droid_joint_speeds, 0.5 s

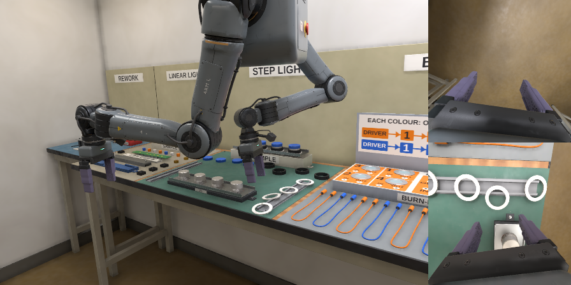R joints -41 22 -36 129 5 -89 43, 84 -108 76, -16 7 -98, 14 99 4, 81. L joints 13 -3 -2 91 -11 -104 13, 499 199 132, 0 0 -100, 0 100 0, 94. Torso joints 569. Base. Camera -195 994 450, 36 -91 -21, -93 -35 -6

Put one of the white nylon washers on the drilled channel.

[-0.05, 0.07, -0.12, -0.12, -0.02, 0.14, 0.06, 0.14, 0.00, 0.00, 0.00, 0.00, 0.00, 0.00, 0.00, 0.00, 0.000, 0.000, 0.000, 0.000]
